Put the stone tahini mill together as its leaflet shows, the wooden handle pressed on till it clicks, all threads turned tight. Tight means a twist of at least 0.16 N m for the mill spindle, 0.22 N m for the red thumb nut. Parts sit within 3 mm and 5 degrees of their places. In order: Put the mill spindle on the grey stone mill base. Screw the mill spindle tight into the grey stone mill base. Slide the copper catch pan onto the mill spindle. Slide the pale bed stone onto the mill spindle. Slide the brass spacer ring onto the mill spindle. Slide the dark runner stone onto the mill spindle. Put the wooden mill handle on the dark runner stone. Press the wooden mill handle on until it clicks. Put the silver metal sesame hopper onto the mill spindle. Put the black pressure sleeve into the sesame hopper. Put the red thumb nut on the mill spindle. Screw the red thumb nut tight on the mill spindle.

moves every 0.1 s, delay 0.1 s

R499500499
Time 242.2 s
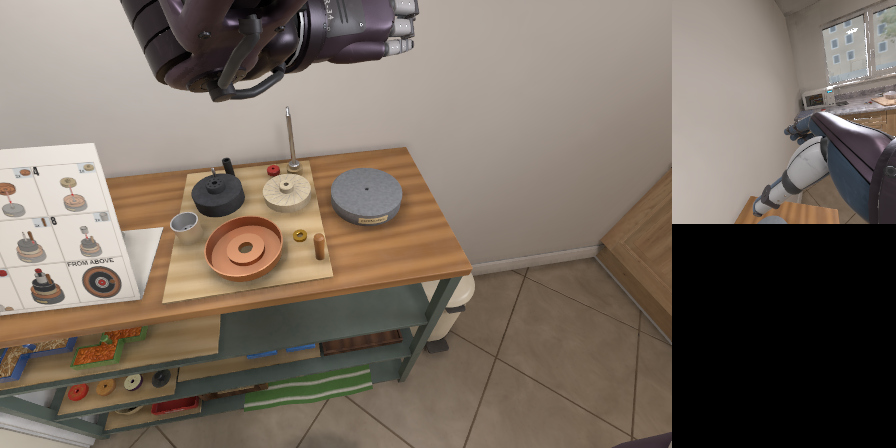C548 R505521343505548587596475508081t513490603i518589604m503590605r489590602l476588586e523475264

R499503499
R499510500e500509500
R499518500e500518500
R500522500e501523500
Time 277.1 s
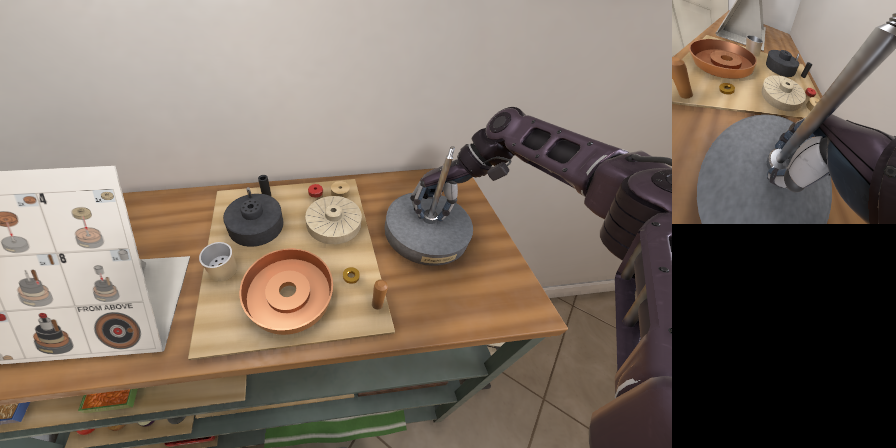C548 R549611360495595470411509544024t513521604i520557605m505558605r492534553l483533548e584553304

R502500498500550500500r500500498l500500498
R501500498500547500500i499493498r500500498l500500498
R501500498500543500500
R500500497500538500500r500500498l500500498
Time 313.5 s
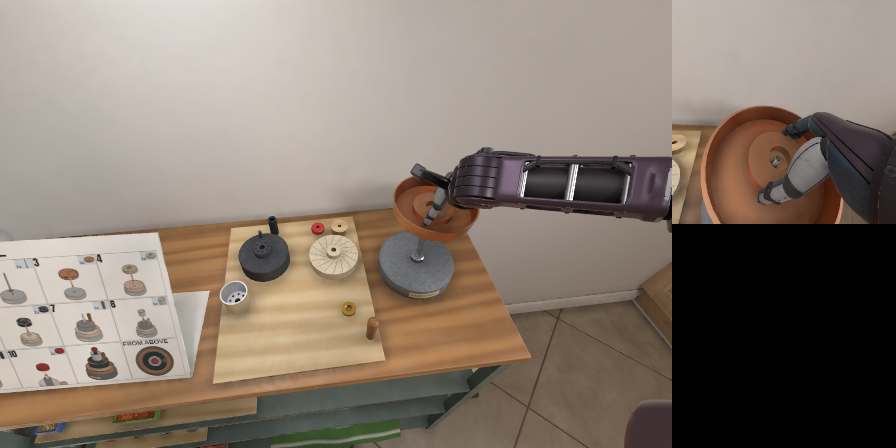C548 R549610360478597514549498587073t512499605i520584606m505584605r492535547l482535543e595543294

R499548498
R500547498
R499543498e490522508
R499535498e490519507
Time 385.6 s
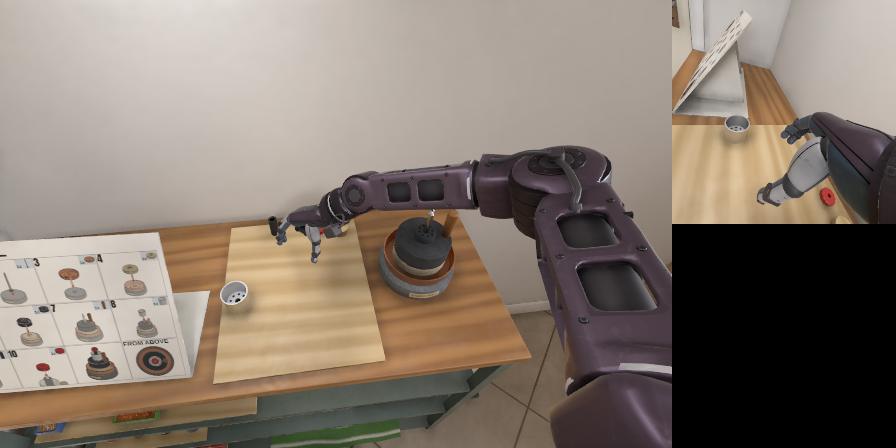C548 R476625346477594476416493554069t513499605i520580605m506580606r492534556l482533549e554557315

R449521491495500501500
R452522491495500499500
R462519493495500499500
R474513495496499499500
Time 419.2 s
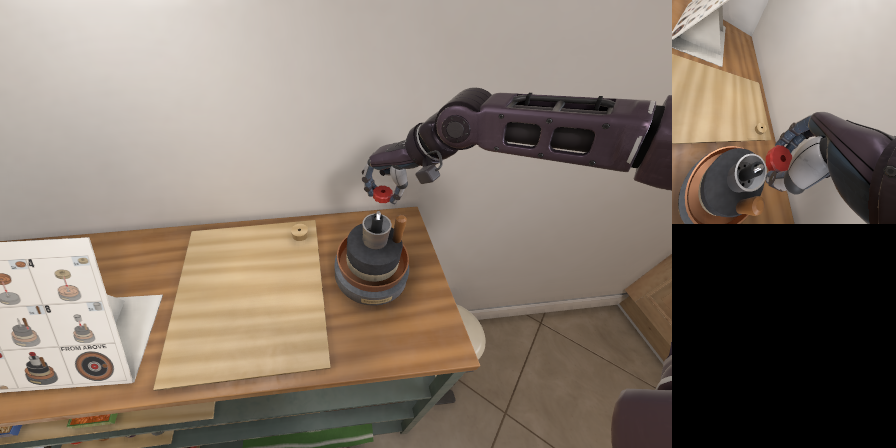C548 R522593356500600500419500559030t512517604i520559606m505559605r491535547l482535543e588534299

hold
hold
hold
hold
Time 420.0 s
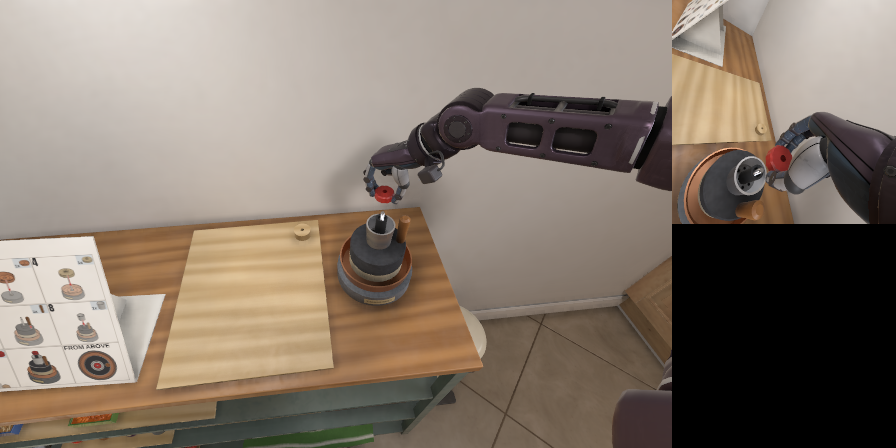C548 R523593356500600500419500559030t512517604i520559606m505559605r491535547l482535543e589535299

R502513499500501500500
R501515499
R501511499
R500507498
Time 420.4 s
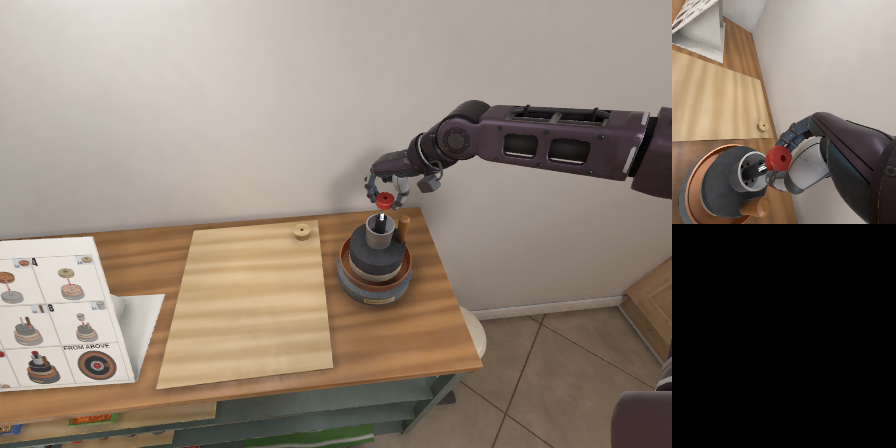C548 R523598356500600500420500560030t512517604i520559606m505559605r491535547l482535543e589537299

R500504498
R499501499
hold
hold
Ri499492498m500495499r500501500
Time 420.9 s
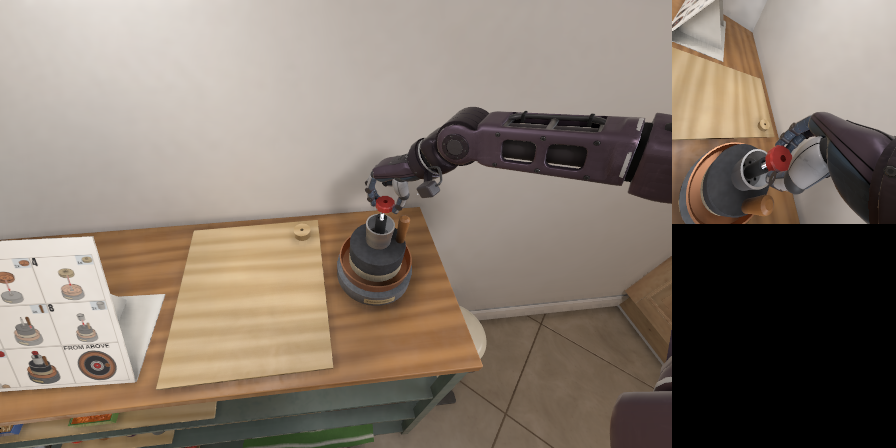C548 R524599356500600500420500560030t512517604i520559606m505559605r491535547l482535543e589538299

hold
R499501498
R498505498
R497507498
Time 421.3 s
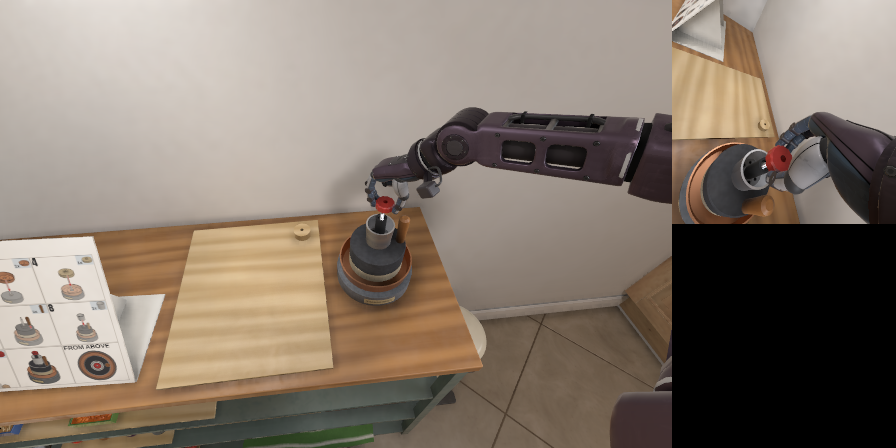C548 R524600356500600500420500560030t512517604i520558606m505560605r492536547l482535542e589538299

R498507499
R499506499
R499506499
R499504499
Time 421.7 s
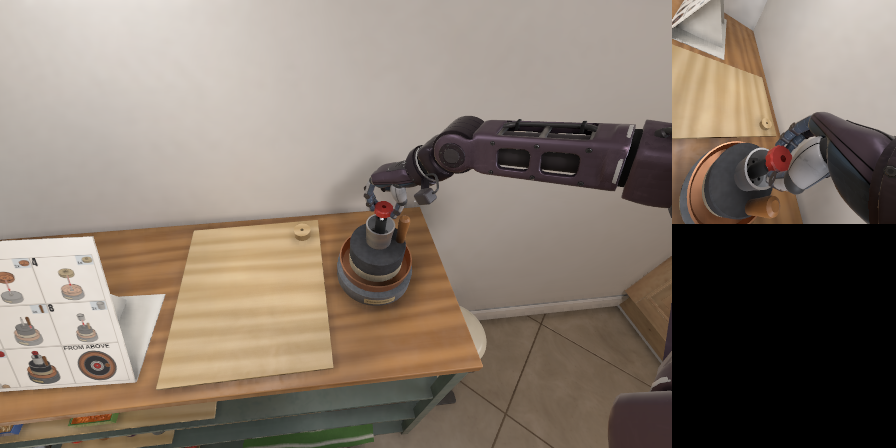C548 R523603356500600500420500560029t512517604i520559606m505560605r492536547l482535542e589539300

hold
R499500498
hold
hold
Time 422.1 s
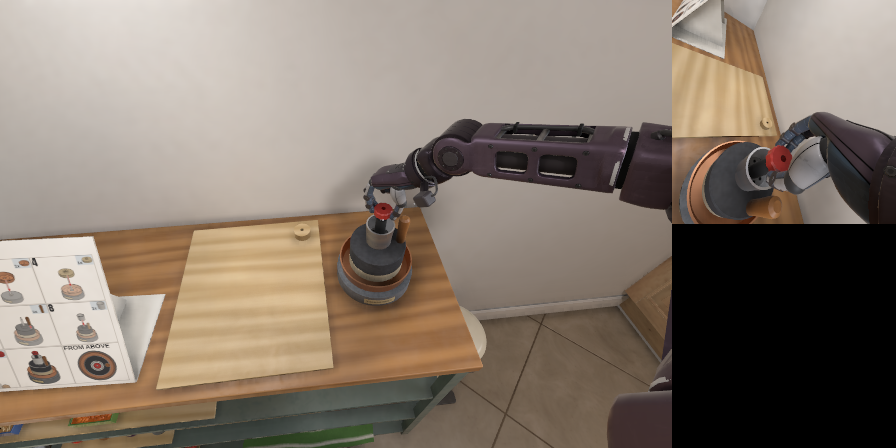C548 R523604356500600500420500560029t512517604i520559606m505560605r492536547l482535542e589540300

R499502499
R499504499500502500500t502514497m500494498
R499503499500509500500
R499500498500518500500i499491498
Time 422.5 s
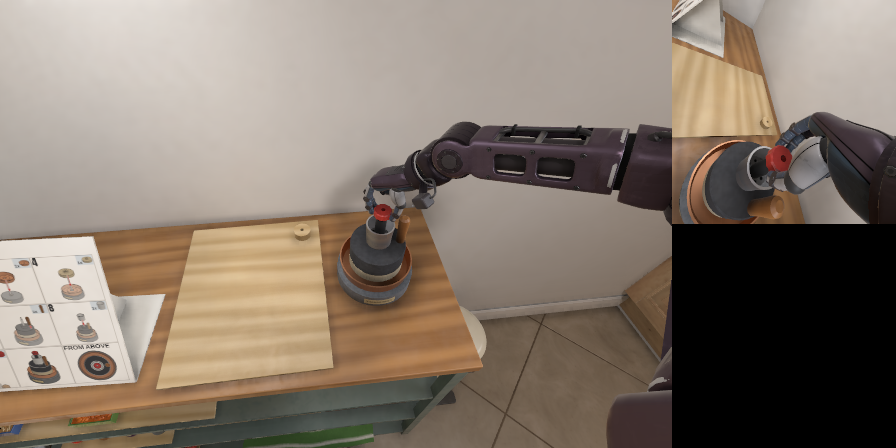C548 R523605356500600500423500563029t512517604i520559606m505560605r492536547l482535542e589540300

R499500498500528500500
R499500498500534500500e495495503
R499499498500537500500
R499499499500539500500
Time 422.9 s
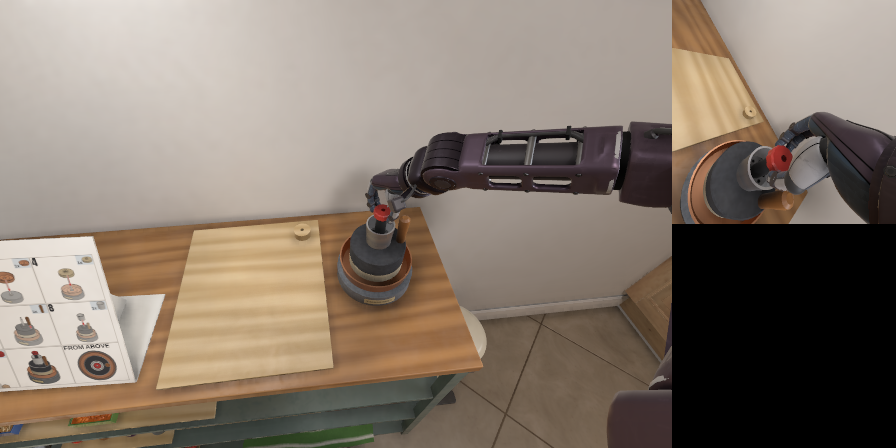C548 R523605356500600500458500591029t511518604i521559606m505560605r492536547l482535542e587537301

R499499499500539499500
R499499499500539499500t504513497m500493498e480501514
R499499499500538499500
R498500498500538500500e470490516
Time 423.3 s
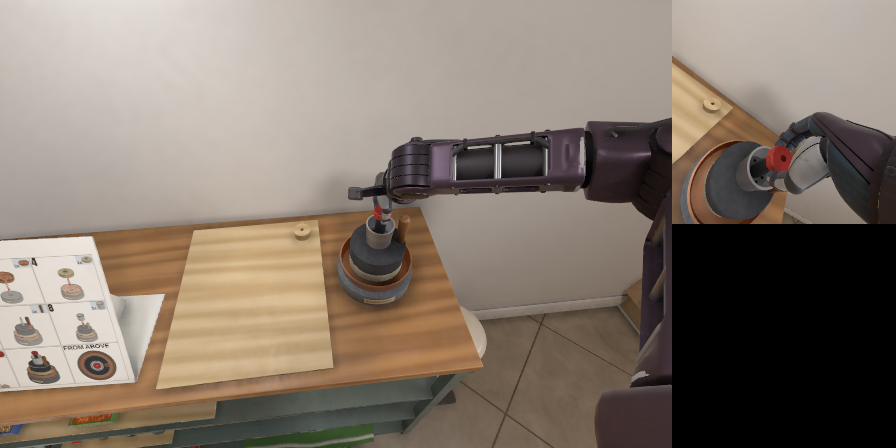C548 R523605356500600500511500599029t512518604i521559606m505560605r492536547l482535542e580539306

R498500498500538500500e463481516
R499499498500538499500e459475514
R499499498500539499500e456476512
R499500499499538499500e455478509
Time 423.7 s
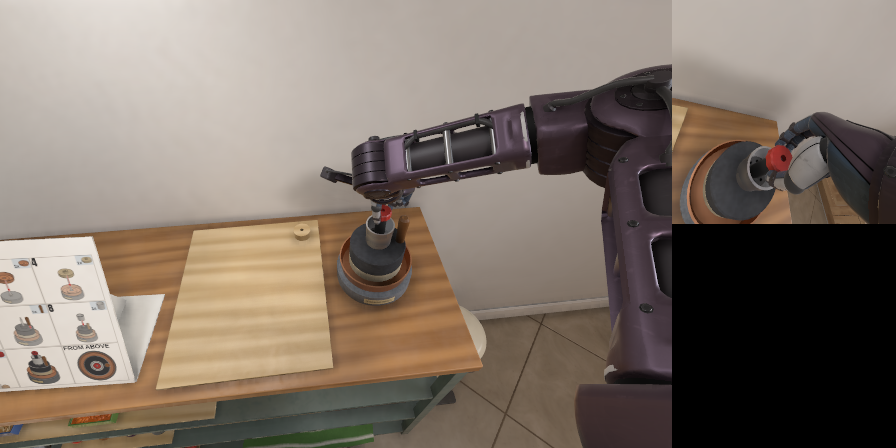C548 R523605356500600500560500580029t513518604i521559606m505560605r492536547l482535542e564530311

R499499499499539500500e456483507
R499499499500539500500e458488505
R499499499500538500500e460491503
R499499499500537499500e459493501
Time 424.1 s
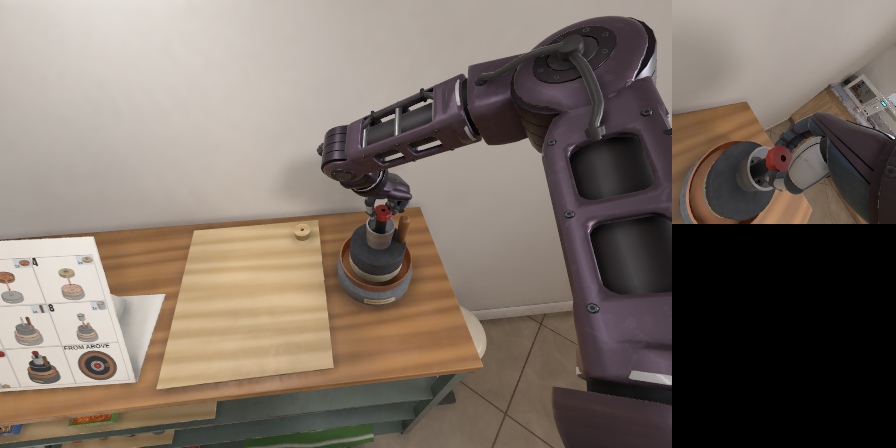C548 R524605356500600500593500537029t513517604i521558606m505560605r492536547l482535542e547524314

R499500499500534499500e463496500
R499500498500528500500t502511498i499494498m500496499e472499500
R499500498500517501500t501504500i500498500m500498500
Rt500499500i500501500m500501500
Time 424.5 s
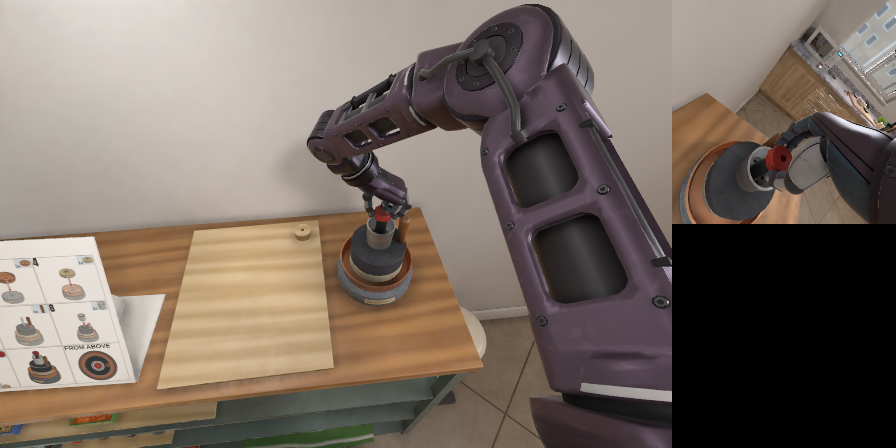C548 R524605356500600500600500500030t513517604i521559606m505560605r492536547l482535542e537524313

R499500499500500500500t500497500i500503500m500503500
R498499499500497500500t500495500i500505500m500505500
R498499499500490500500t500493500i499510500m500507500r500500501l500499503
R499499499500480500500t500496500i499507500r500498505
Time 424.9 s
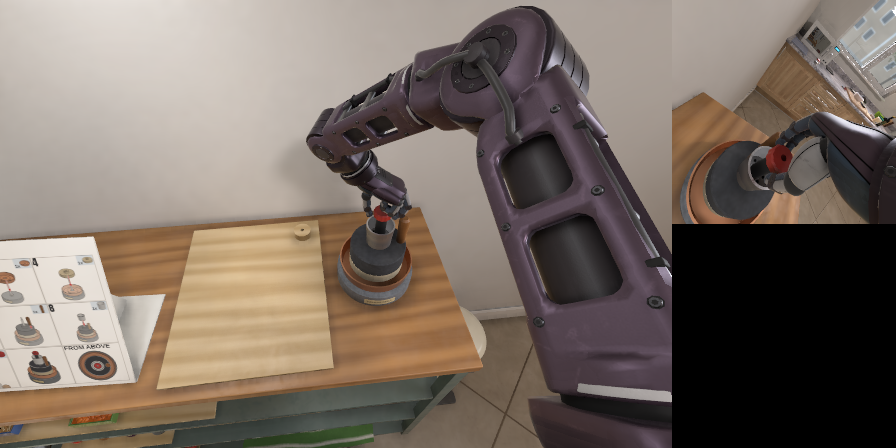C548 R523605356499600500600501503040t513512604i521564606m505565606r492536547l482535543e537523313

R500499498500465500500t500499500r500499504l501498505e520488496
R500498498500451501500i500500499l500499502
R500499498499446502500r500498503l500500501e545494494
R499499498499446501500r500498503l500500501e559510495
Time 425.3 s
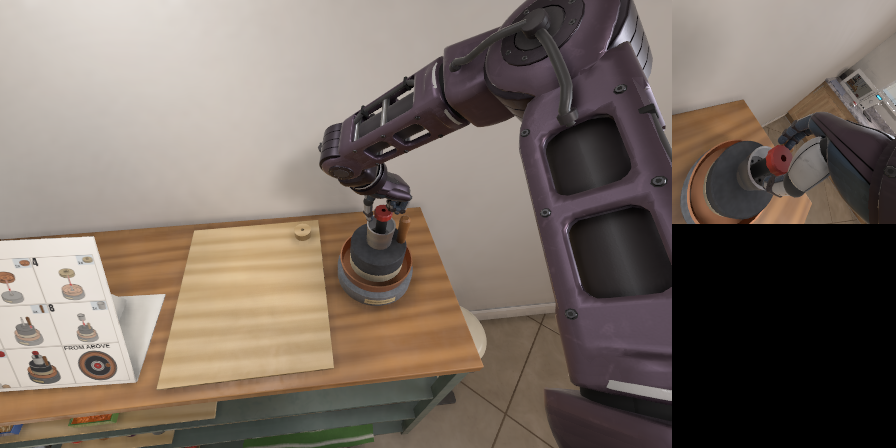C548 R524605356499600499579502561044t513511604i520568605m505568605r492534552l482533547e549518311

R499500499499447501500r500499503e568525493
R499499500499448501500e568533488
R500499500499446501500l500500501e563536483
R500499499499445501500r500501501l500500501
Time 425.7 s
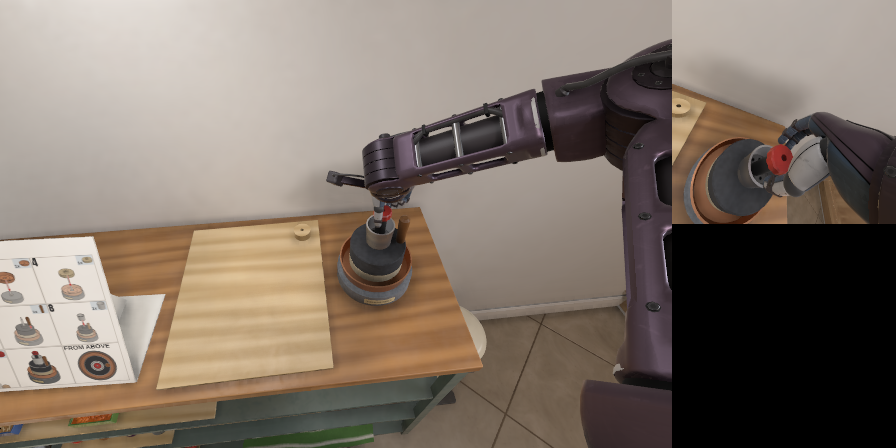C548 R523605356500600496515504599044t513511604i520568605m505568605r492533555l482533548e574530307

R500499499499446501500l500500501e538517481
R499500498499448500500l501500501
R500500499499453500500l501500501
R500499500499457500500
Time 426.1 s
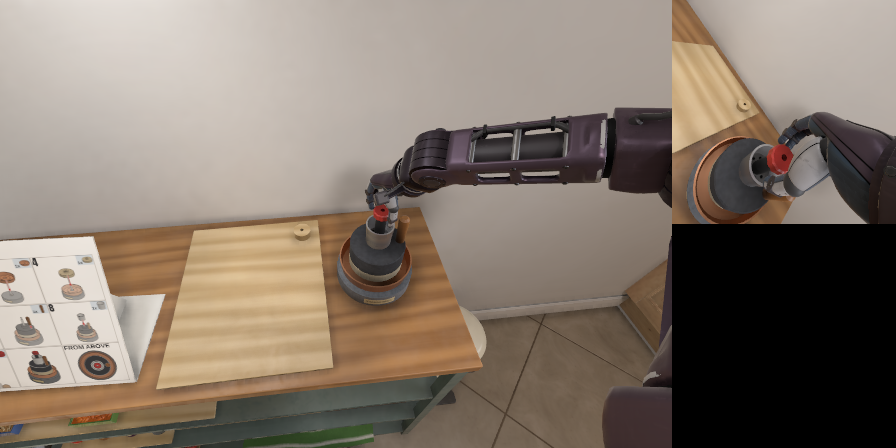C548 R523605355504600495444506583044t512511604i520568605m505568605r492534556l482533549e585534302

R499499501499460500500l500500501e506521499
R499500500499458500500
R500500499499455500500
R499499499500452500500
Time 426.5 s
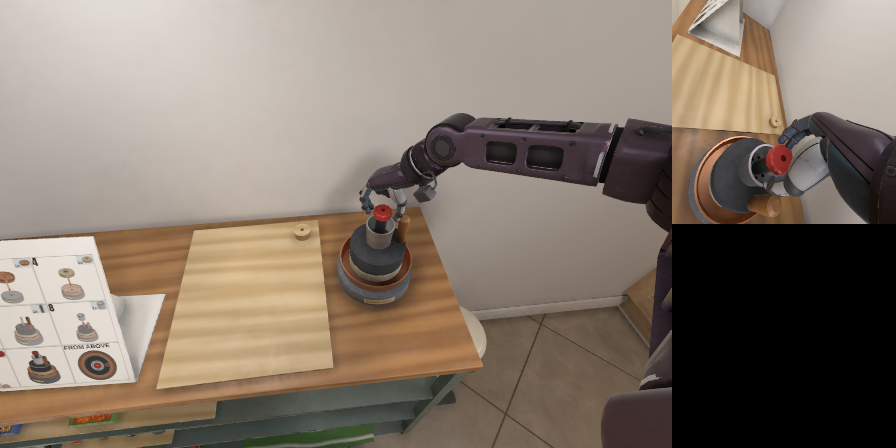C548 R523605356506600497411507545044t513511604i520568605m505568605r492534556l482533550e586540302

R499499498500447499500
R498500498501447499500
R498500498500455499500e469504517
R499500498500467499500t500505500i500495501m500495500e474494514
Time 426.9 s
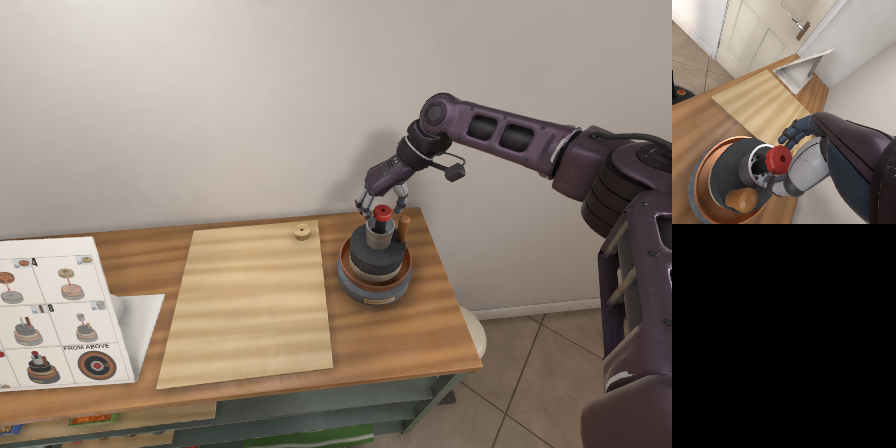C548 R523605355507600502405508469044t513511604i520568605m505568605r492534556l482533550e575549309

R499498499501481499500
R500499498501491499500t500505500m500495500
Rt500504500i500494500m500495500
Rt500504500i500493500m500495500
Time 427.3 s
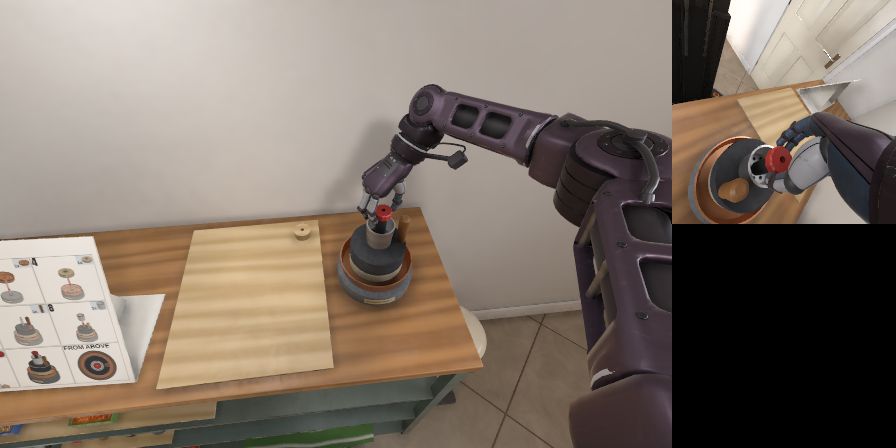C548 R524605355507600504413509452034t513516604i520562606m505562605r492534556l482533550e571547311

Rt500504500i500493500m500495500
Rt500501500i499498500m500498500
R499500500500501500500t500506499i499496499m500497499r500500499l500500499
R499500500500507500500t501512498i499494498m500495498r500500497l500500498e505497499
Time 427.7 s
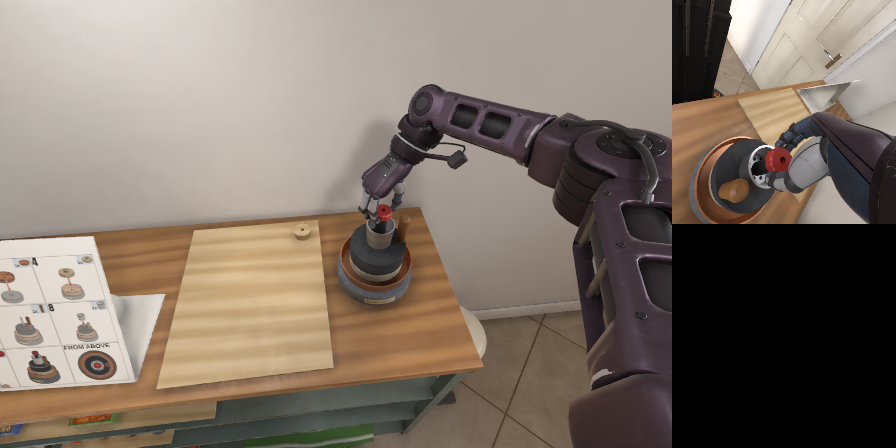C548 R524605356508600504413509452031t513516605i520559606m505561606r492534556l482533550e571547311

R499500500500516500500t501514497i499493498m500493498l501500498
R499499500500532500500m499494498l501500498
R499499500500545499500t501515497i499492498m499492498r500500498l501501498e529486483
R499499500500553500500t501514497r500500498
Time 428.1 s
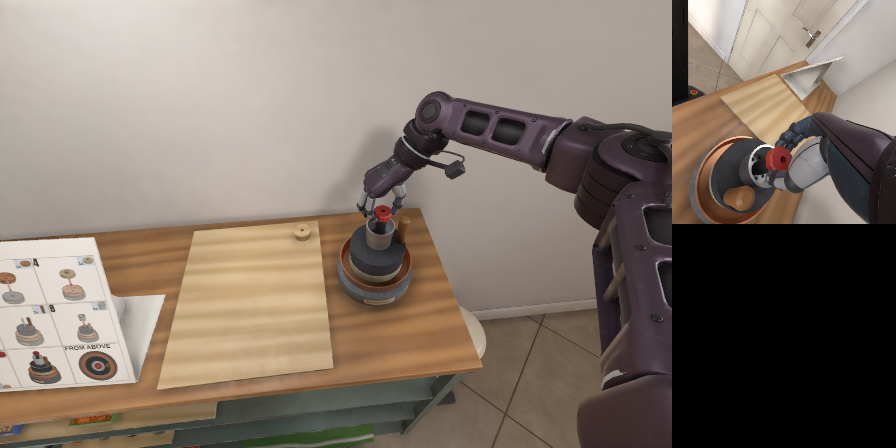C548 R523605356509600500401509491029t513518604i520559606m505561606r492534553l483533547e578544307

R499500500501555500500r500500498l500500498
R499499500501551500500e511471489
R499499500501543501500r500500498l500500498
R500500500500539501500
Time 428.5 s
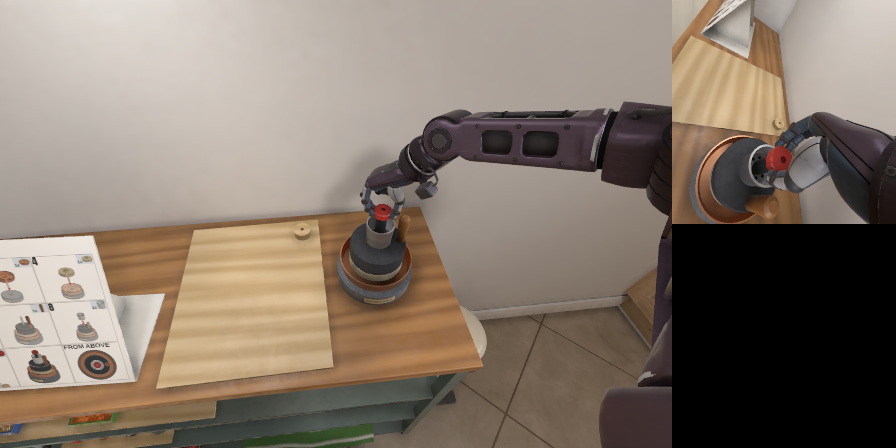C548 R523605356507600495419509558029t513518604i521558606m505560606r492534550l482533545e583533303

R500500499500538500500e496485499
R500500499499539500500r500501498l500501498e500503501
R500500500500542500500e501513503
R501499500500547500500
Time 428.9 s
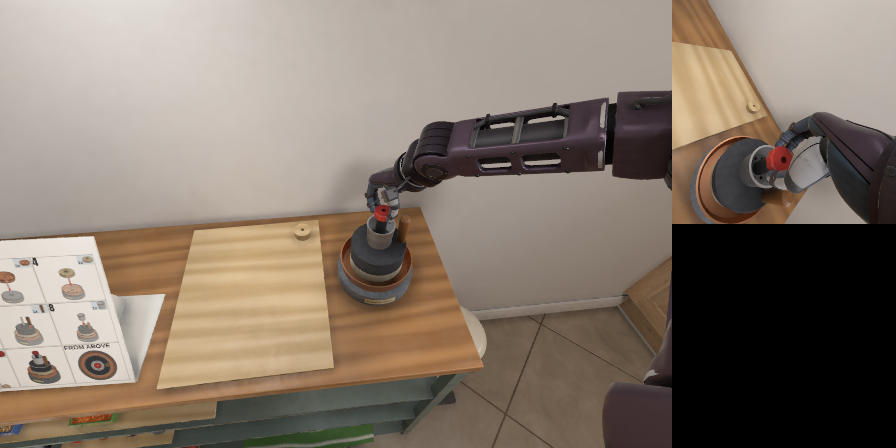C548 R523605356503600491461509592029t512518604i521558606m505560606r492535548l482534543e582532303

R500499499500552499500
R500500499500555499500m500492497r499501499l500501500e473499515
R500500499500555500500e466494516
R500500498500553500500e459486515
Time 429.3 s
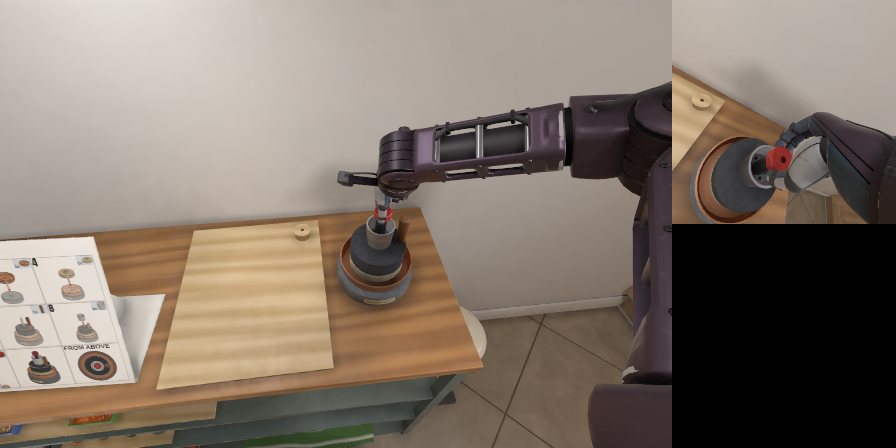C548 R523605356496600491534509593029t513518604i521558605m505560605r491535547l482535543e572532309

R500500498500550499500e453479512
R500500498500551499500e449478509
R500499497500553499500e450484507
R500499497500555499500e452491505
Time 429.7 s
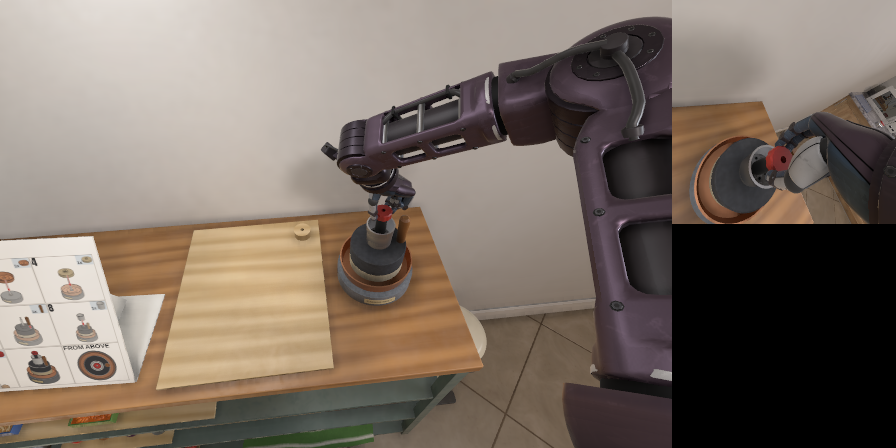C548 R524605356492600496588509546029t513518604i521558605m506560605r491536547l482535543e553524312

R500500498500553500500e460500504
R499499498500544500500e468504503
R499499497500531500500t501510498i499494499m500495499e477502501
R499500497500517500500t500503500i500498500m500498500
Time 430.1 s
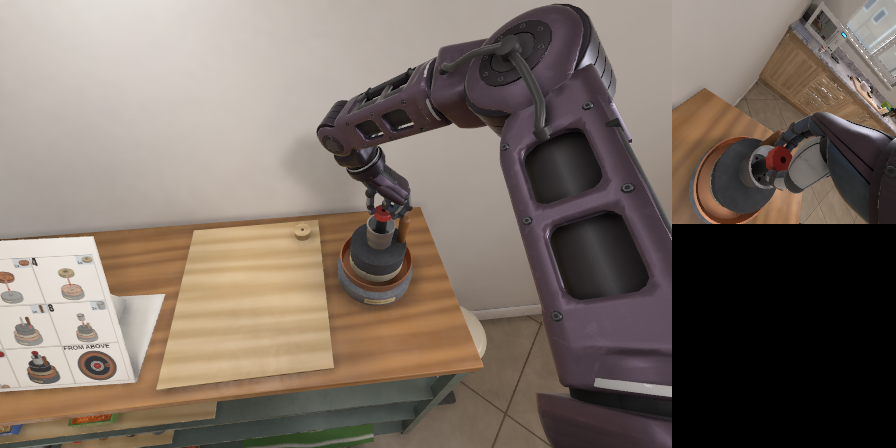C548 R524605356491600501599509485029t513518604i521558605m506560605r491536547l482535543e539524313

Rt500499500i500501500m500501500
R499499498500499500500t500497500i500504500m500503500
R499499498500496500500t500495500i500507500m500505500
R499499499500489500500t500493500i499510500m500507500r500498502l500500502
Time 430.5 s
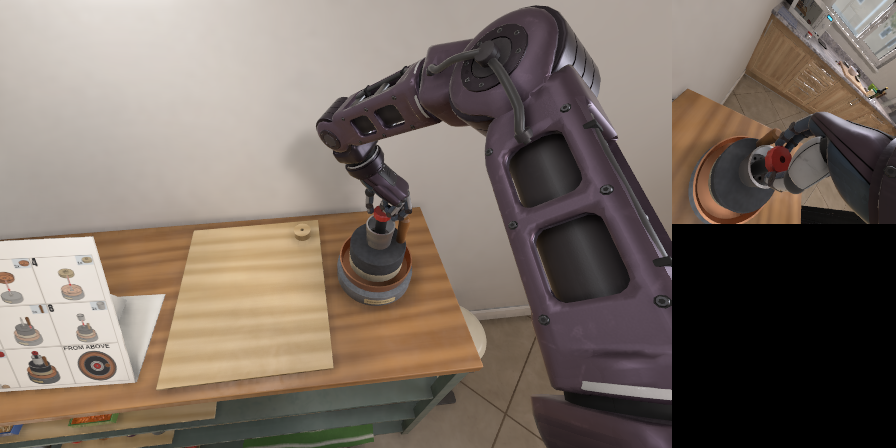C548 R524605356491600502598509482036t513515605i521562606m506563606r491536547l482535543e538524313

R499500500500479500500t500496500i499506500m500505500r500499505l501498504
R499500499500464500500r500499504l501498505e514490497
R499499499500453500500l500499503
R499499499500447500500r500500502l500500502e534493495
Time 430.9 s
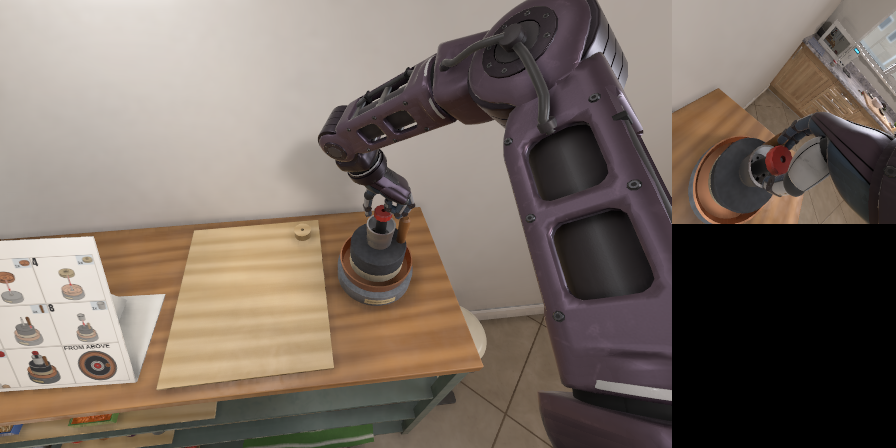C548 R524605356492600497596509527045t513511605i520568606m506568606r491534552l482534547e544520312

R499499499500447500500e546503495
R498499499500449501500l500500501e554516495
R498499499500452501500r500500502l500500501e555523493
R499499499501451501500e554527489
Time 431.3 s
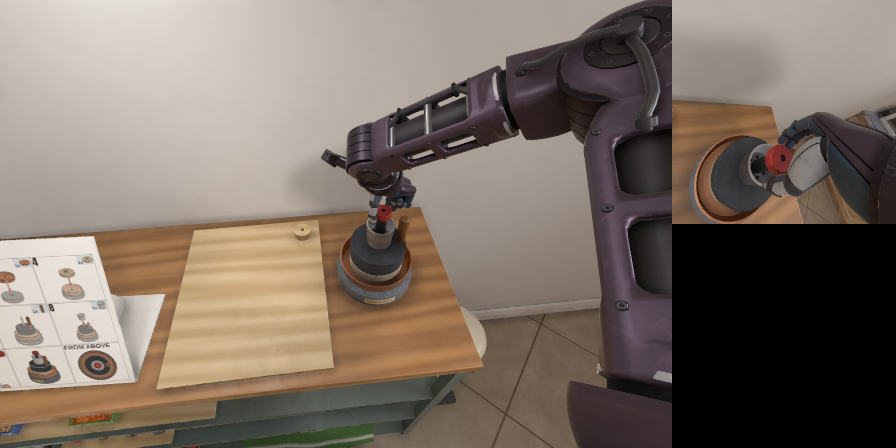C548 R523605356495600492552509585045t513510605i520568606m506568606r491534553l482534549e564524310

R499500499501449500500e550529486
R499500499500447500500r500500501
R500500499500447500500
R499499499500450501500
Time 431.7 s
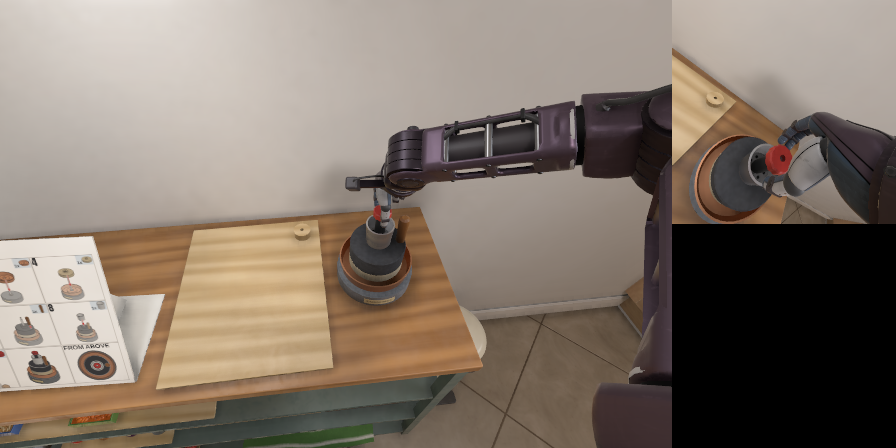C548 R523605356503600491481509598045t513510605i520568606m506568606r491534555l482534549e580532305

R499500499500453501500
R499499499500456501500
R499500499500458501500
R499499499500457500500
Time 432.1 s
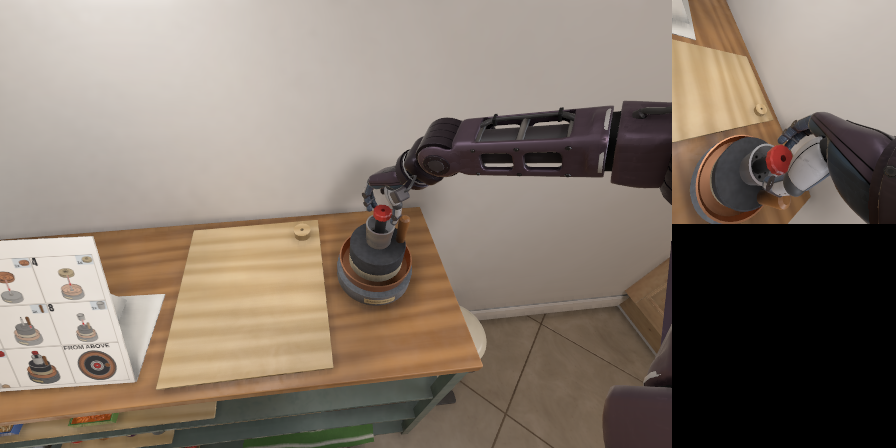C548 R523605356507600494426509567045t513510605i520568606m506568606r491534555l482534549e584535302

R499500499500453500500
R499500499500450500500
R499500498500448500500
R499500498500447500500e474515516
